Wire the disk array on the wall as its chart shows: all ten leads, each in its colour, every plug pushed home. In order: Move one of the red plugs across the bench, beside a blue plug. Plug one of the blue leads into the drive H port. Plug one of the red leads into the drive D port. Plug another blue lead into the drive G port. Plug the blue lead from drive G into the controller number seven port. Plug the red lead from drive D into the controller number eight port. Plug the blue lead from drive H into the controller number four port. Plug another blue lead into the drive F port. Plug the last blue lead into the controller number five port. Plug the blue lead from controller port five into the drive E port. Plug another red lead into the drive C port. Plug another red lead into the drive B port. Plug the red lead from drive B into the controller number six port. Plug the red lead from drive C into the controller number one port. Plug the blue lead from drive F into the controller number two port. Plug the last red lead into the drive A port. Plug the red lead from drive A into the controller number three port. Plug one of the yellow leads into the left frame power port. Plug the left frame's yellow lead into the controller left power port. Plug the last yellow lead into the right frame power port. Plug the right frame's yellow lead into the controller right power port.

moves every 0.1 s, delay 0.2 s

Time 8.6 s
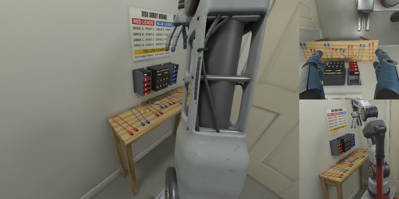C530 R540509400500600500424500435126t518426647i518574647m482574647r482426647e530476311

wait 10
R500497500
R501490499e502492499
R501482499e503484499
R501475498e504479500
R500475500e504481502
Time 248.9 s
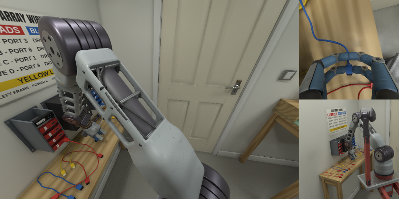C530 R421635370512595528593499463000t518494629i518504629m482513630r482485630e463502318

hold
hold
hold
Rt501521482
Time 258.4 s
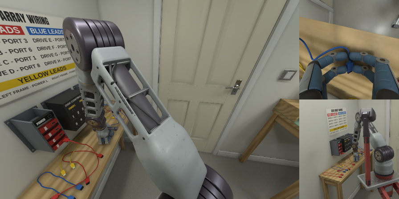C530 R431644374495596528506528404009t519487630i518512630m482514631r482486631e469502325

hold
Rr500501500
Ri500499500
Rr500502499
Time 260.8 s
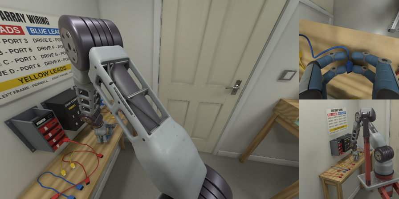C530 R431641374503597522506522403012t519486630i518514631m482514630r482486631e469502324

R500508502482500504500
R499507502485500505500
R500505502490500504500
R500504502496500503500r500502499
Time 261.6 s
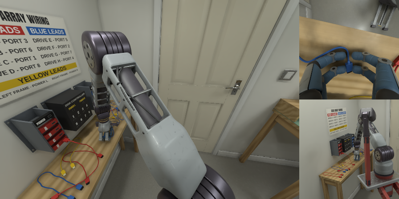C530 R430645375494600497506497400012t519486630i518514631m482514629r482486631e472507334

hold
Rm500496501
hold
Rm500496502
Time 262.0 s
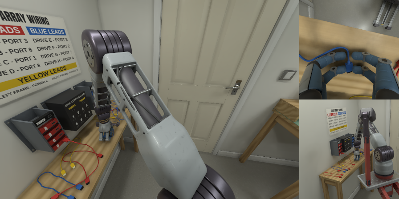C530 R430645376493600499506500400012t519486630i518514631m482514629r482485631e472506334

Rr500504499
hold
hold
Rt499497500i500504500m500500502r500500498
R500503500501500498500m500501502
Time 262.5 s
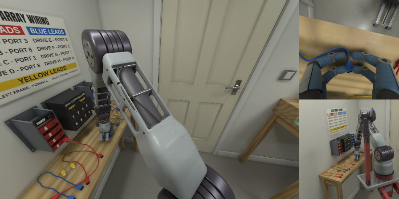C530 R430645376492600499506500400012t519486630i518514631m482514630r482486631e472506334

R500502500501500497500i500503500m500502502r500499498
R500500500500500496500t500499500r500499499
R500496501500500494500m500502502r500499500
R500492500501500493500r500499500
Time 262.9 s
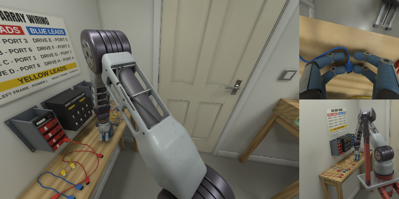C530 R430645375495600499506500400018t518483630i518517631m482516631r482484629e471507333

R500490500501500493500m500501500r500499501
R499491500501500494500m500501499
Rr500499501
R500499500m500500499
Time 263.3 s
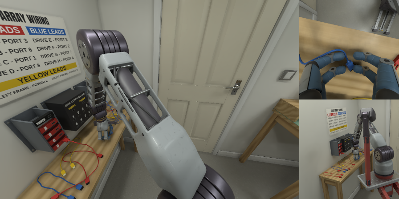C530 R431641376505600500506500400018t518483630i518517631m482517632r482483630e470506331

hold
hold
hold
R500500500498496498500
R501500501497491496500
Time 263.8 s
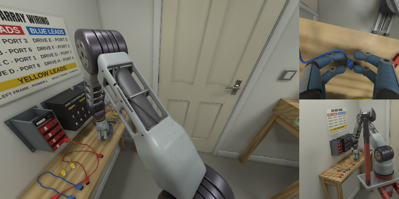C530 R431641376505600500506500400018t518483630i518517631m482517631r482483630e470506331

R501502501496485493500
R501502501496482491500
R500504501497484492500
R499504501499489495500
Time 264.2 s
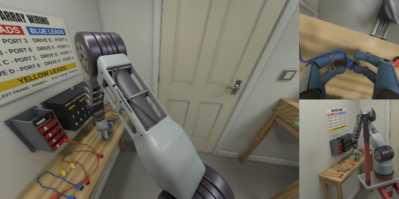C530 R431642376513599497521495402018t518483630i518517631m482517631r482483630e467509332

R499503501500494498500
hold
hold
hold
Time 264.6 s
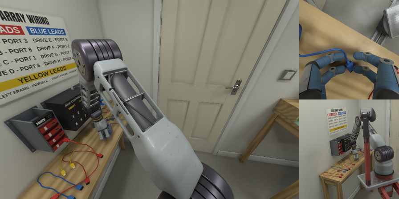C530 R431643376519598498534491406018t518483630i518517631m482517631r482483630e465512333

hold
Rt500501500i500499500r500501500
Rt500505500i500495500r500504500
Rr500505500
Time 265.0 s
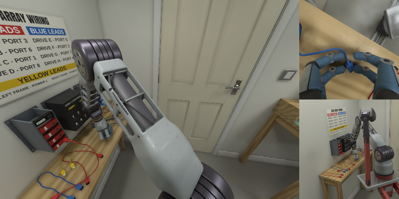C530 R431643376519598498534491406018t518483630i518517631m482517631r482483630e465512333

Rt500504500i500495500r500505500
Rt500503500i500495500r500505500
Rt500503500i500495500r500505500
Rt500503500i500495500r500501500
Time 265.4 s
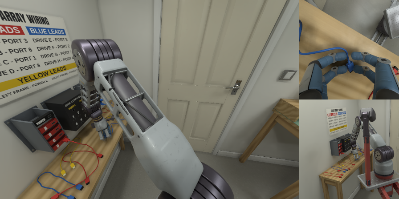C530 R431643376519598498534491406006t518489631i518510631m482517631r482489631e465511333

Rt500503500i500495500r500499500
Rt500504500i500495500
Rt500504500i500494499
Rt500505499i500493499
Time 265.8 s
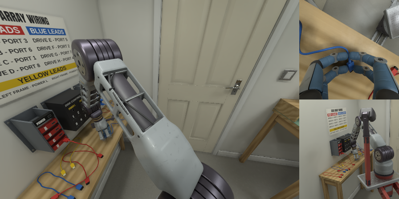C530 R431643376519598498534491406000t518491631i518507632m482517631r482489631e465511333

Rt500502498i500496497m500497499r500503499
Rt500504496i500492494m500493497r500507497
Rt500505496
hold
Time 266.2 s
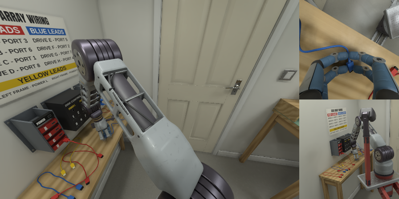C530 R431643376519598498534491406000t518491632i518506632m482516630r482490631e465511333

hold
hold
hold
hold
hold
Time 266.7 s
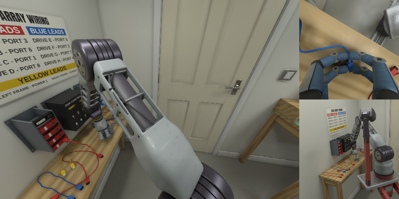C530 R431643376519598498534491406000t518492631i518506632m482513628r482490631e465511333

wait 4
Rt500507495i500489493m500494498r500510494
Rt500510493i500484489m500490495r500514491
Ri500483489m500489495r500515491
hold
Rt500510493
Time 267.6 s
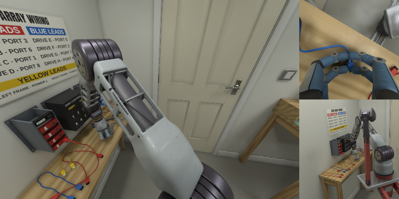C530 R431643376519598498534491406000t518492631i518505631m482510626r482490631e465511333

Rt500510494i500485490m500498502r500512491
Ri500484490m500499503r500512491
Rt500511493i500483489m500498502r500512490
Rm500498502r500513490
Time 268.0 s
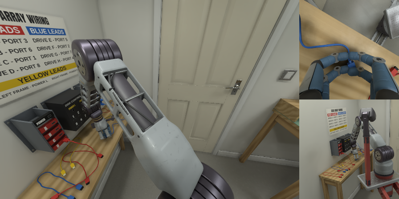C530 R431643376519598498534491406000t518493631i518505631m482503622r482494631e465512333

hold
Rr500512490
Rt500505496i500491493m500503504r500506493
Rt500495498i500504497m500510507r500495497
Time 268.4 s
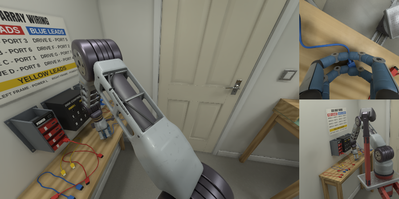C530 R431643376519598498534491406000t518493631i518505631m482503622r482494631e465512333

Rt500489500i500513499m500514508r500489499
R501500500t500489501i500513500m500514508r500489500
Rt500493501m500508503
Rt500498500m500503501
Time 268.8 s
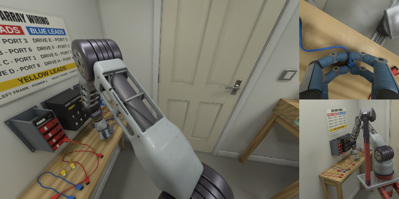C530 R431643376519598498534491406011t518485630i518512630m482514629r482487630e465511333

Ri500501500r500499500
hold
hold
hold
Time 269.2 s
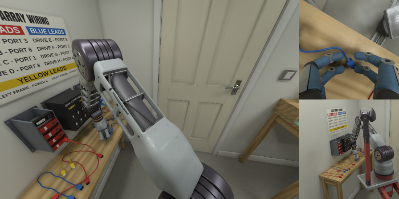C530 R431643376519598498534491406022t518481631i518519631m482519631r482481631e465511333

hold
R500499500
hold
R500499500501499500500
R500497499503499502500
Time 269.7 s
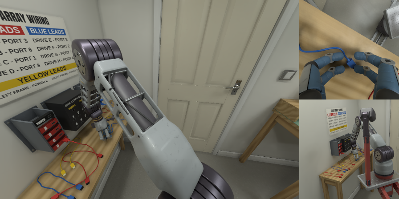C530 R431642376519598498534491406022t518481631i518519631m482519631r482481631e465511332

R500495499505500504500
R501492499507501506500
R500493499508500506500
R500493499507500505500
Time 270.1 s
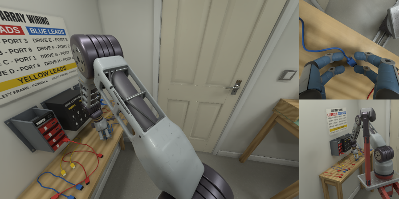C530 R431641376514599504534499406022t518481631i518519631m482519631r482481631e467507330

R500496499505500504500
hold
hold
hold
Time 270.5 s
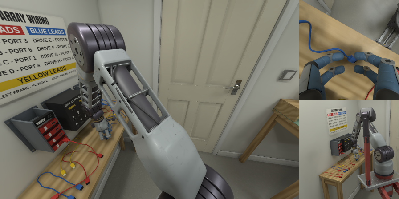C530 R431639376509599512534508406022t518481631i518519631m482519631r482481631e469503327

hold
hold
R501500501501495498500
R501500501501488496500
R501500501502479493500
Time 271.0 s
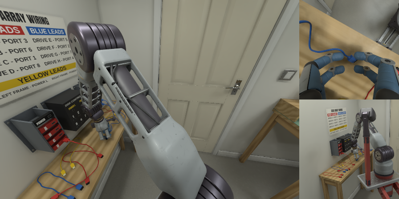C530 R431639376509599512535508407022t518481631i518519631m482519631r482481631e469503327

R501499501503473491500
R501499500505470488500
R502499500508470486500
R501499498512474484500
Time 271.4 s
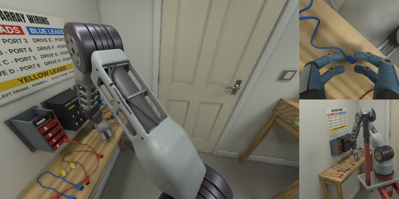C530 R432638377514597519563506422022t518481631i518519631m482519631r482481631e467504325

R501499497516479483500
R500499497516486486500
R500499498513492491500
R500499499508497495500
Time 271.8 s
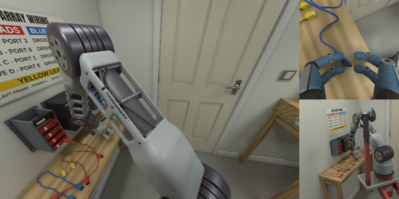C530 R433638377525587542586499449022t518481631i518519631m482519631r482481631e460505319

hold
hold
hold
R500500500
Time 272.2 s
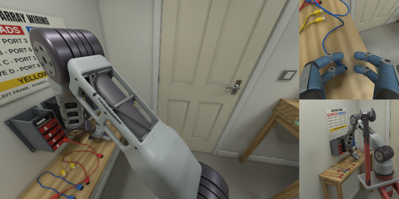C530 R433637377529581551588498453022t518481631i518519631m482519631r482481631e458507317

hold
hold
R499498501500494501500t500501500m500499500
R498497502499487501500t500505498i500492497m500492497r500507497
R496495503499477501500t500502500i500498500m500498500r500501500
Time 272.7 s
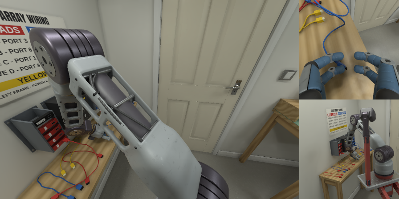C530 R433637377528581551589499454022t518481631i518519631m482519631r482481631e458506317

R493495504499469500500t500503499i500495498m500495498r500505498
R492496503498465498500t500509496i500488494m500487493r500513494
R491499503498464496500t501500500i500498500m500499500r500502500
R491501503499464495500t500497502i500505503m500505503r500496503
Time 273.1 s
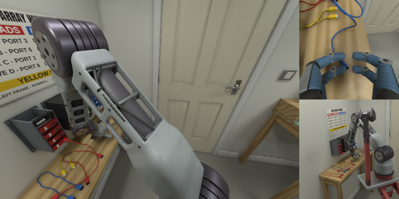C530 R430635378508582557599498488013t518485629i518514629m482513629r482486629e464501316

R492501503499466495500i500508504
R494501502499473496500
R496500501500482497500
R497500500500491499500r500499500
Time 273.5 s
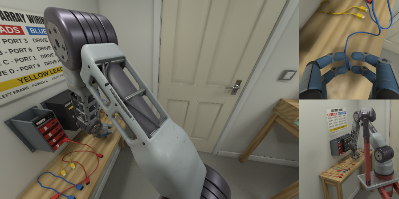C530 R426636379487583554593491536015t518485630i518515630m482515630r482485630e468499319

R499500500500497500500
hold
R500500500
hold
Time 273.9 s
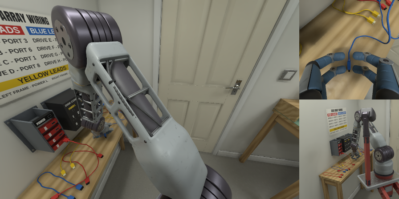C530 R425636379482584552588490547016t518484631i518516630m482515631r482484631e469499320

hold
R493503500503500496500t500503500i500497500m500498500r500503500
R487506499506499491500t500505498i500493497m500493497r500507497
R484510498506499489500t500501500i500499500m500499500r500501500
R487510498505500490500t500502499i500496498m500496498r500504498
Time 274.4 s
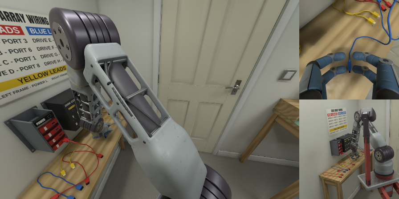C530 R422637379487582555587483547010t518487630i518513630m482513630r482487630e465501319

R493509499503500494500t500499501i500501501m500502501r500499501
R499505500502500497500t500500501i500501501r500499501
R503501502
R502501502501500499500m500503503
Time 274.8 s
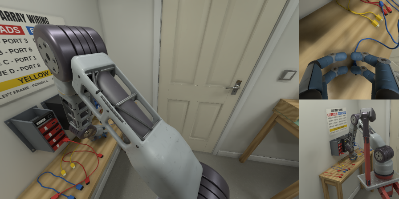C530 R419640379495580559584472546009t518487630i518512630m482511629r482488630e459506318

R503501502
R503501501m500503503
R503501502m500502503
R503501502m500503503
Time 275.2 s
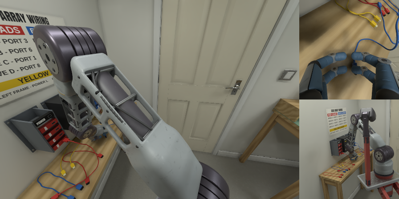C530 R420640380496580560584471545010t518487631i518513630m482512629r482487630e459505318

R503501502m500503503
R504501502
R504501502m500504504
R503501502500499500500
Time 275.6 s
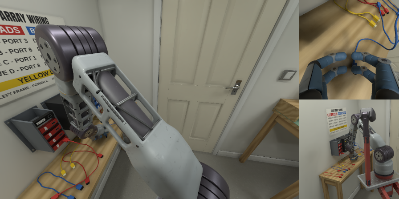C530 R421640380496580560584471545010t518487631i518513630m482512630r482487630e460505318

R503501502
R503501502500499500500
R504502503500498501500
R504502503500497501500
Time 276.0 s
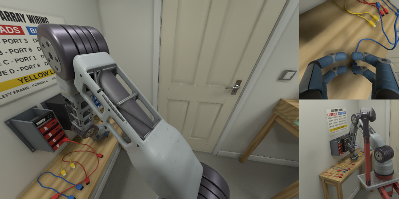C530 R422639381495580560583470546010t518487631i518513630m482513631r482487630e461505319

R504503503499497501500
R504503503499497501500
R505504504499497503500m500505503
R505505504498497505500
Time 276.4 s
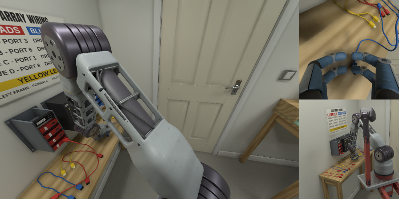C530 R423640382492580559582471550010t518487631i518513630m482511630r482487630e462504320

R505506503496497506500
R505507503495497506500m500508506
R504507502496498506500m500509507
R504508501497499505500m500511509
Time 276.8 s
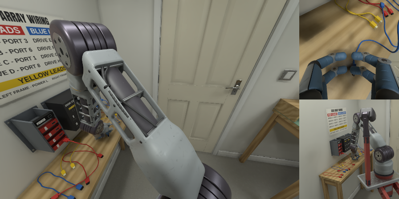C530 R424640383484582555581479554010t518487631i518513630m482509626r482487630e465503322

Rm500513510
Rm500514511
Rm500515512
Rm500516512
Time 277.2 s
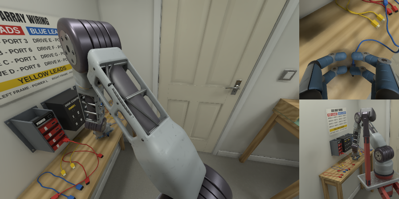C530 R425640383481583553581483556010t518487631i518513630m482509626r482487630e467502324

Rm500517513
R503508501500500501500m500519513
Rm500520514
Rm500521514
Rm500521514
R501507501m500521514
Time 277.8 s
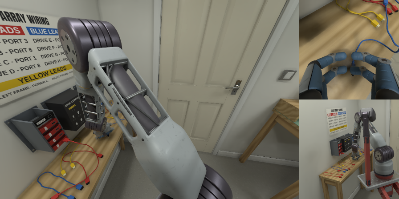C530 R425640383481583552581484556010t518487631i518513630m482510627r482487630e467502324

R501505501500500501500m500521513
R503502503498501504500
R505499505496502507500
R508497507494503510500m500520511
R509497507493504512500m500512506
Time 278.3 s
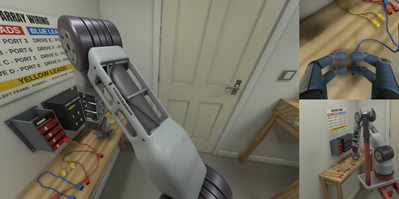C530 R425639383479583551582487555010t518487631i518513630m482514631r482487630e470500324

R507494505494504511500m500490494
R504495502496503508500m500484491
R502498501498502504500
Rm500493496
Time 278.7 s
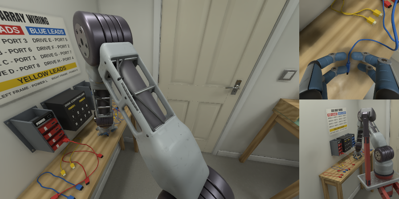C530 R428637385469584545586504551010t518487631i518513630m482523636r482487630e475499327

hold
hold
hold
hold
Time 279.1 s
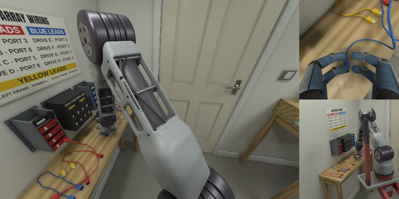C530 R428637385468584545586507550010t518487631i518513630m482513631r482487630e476499327

hold
R500500500500501500500
R501500501500504500500
R501500501499509501500
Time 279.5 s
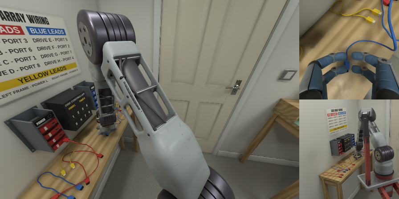C530 R428637385468584545586507550010t518487631i518513630m482513631r482487630e476499327

R502502503498515504500
R502503505498519506500
R502505505498516507500
R501506504498510506500
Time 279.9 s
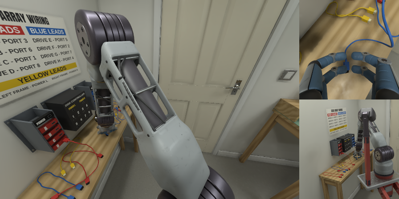C530 R429637386472583548593511536010t518487631i518513630m482513631r482487630e474499327

R501506502499505503500
R499504501
R497502499500500500500
R497501499
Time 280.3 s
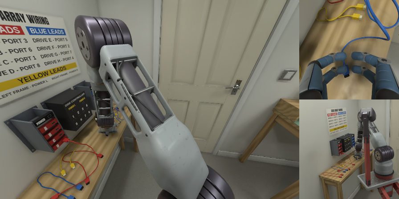C530 R430639387473583550596517523010t518487631i518513630m482513631r482487630e473501328

R497500498
R497501498
R497501498
R497502499
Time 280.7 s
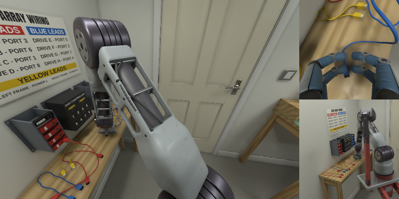C530 R428640387473583550596517523010t518487631i518513630m482513631r482487630e472501328

R497502499
R497503498
R498503498500500499500
R498503499
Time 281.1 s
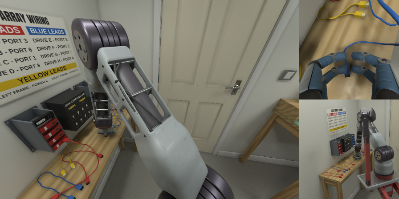C530 R427640386473583549596517523010t518487631i518513630m482513631r482487630e471502328

R498503499
R499503499
R500503499r500498502
Rr500498503
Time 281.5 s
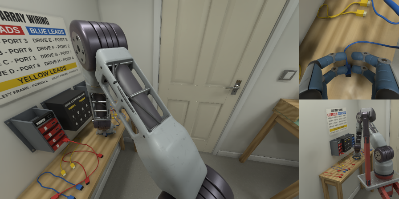C530 R426641386474583549596517523010t518487631i518513630m482513631r482489629e470503328

Rr500497503
Rr500497504
R500503500501500499500
Rr500496505
hold
Rr500495505
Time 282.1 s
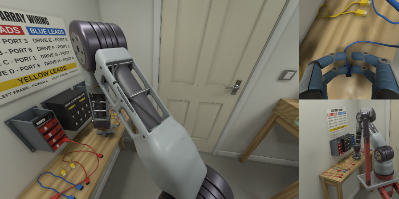C530 R426641386474583550596516523010t518487631i518513630m482513631r482489629e470503327

Rr500494505
hold
R500504500r500494506
R498504499r500493506
R497504499
R496504499r500492507
R495504499r500491507
R495504499r500490507
